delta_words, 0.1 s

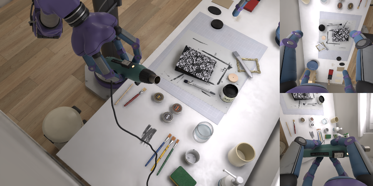R -31 570 400, 56 81 -20, -3 -22 -98, 52, tips 0 -37 177, 36 -4 176, -6 35 176, -35 6 176. L 466 592 685, 2 100 -4, -97 1 -23, 195, tips 0 110 179, 110 0 179, 0 -110 179, -110 0 179. Camera 1059, 2 88 48, 100 -3 0

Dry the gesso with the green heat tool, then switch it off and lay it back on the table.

R right 41 up 33 away 17 tipright 3 close 15t498519491i475520487m523479489r522478489 L right 0 tipaway 0
